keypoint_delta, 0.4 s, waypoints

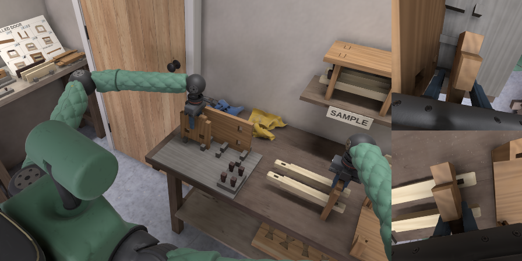R 530 867 723, -4 100 3, 83 5 -55, 20. L -4 855 1090, -1 100 0, -54 0 -84, 46. Base. Camera 989, 0 64 77, 100 0 0

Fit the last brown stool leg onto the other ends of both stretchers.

R500502500515501490482499512 L499500500524500534481499466 B500499500
